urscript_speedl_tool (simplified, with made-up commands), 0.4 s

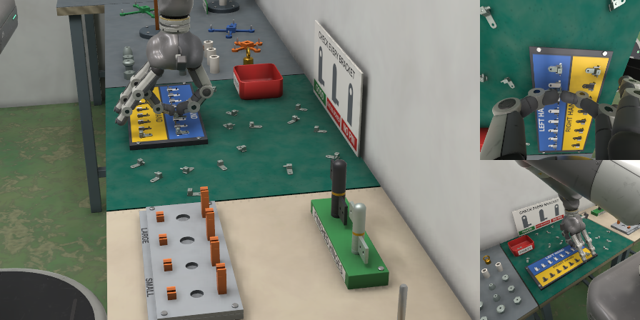R -145 624 1522, -5 100 -1, -99 -5 -16, 1, tips 0 -14 158, 30 111 168, 0 10 160, -30 112 167. Camera 1446, -1 43 90, 100 2 0

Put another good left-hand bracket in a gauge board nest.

speedl(in_tool([0.003, 0.001, 0.034, -0.02, -0.01, 0.02]), a=5)
rq_move(255)
set_thumb([0.000, 0.000, 0.000])
set_index([0.000, 0.000, 0.000])
set_middle([0.000, 0.000, 0.000])
set_ring([0.000, -0.005, 0.004])
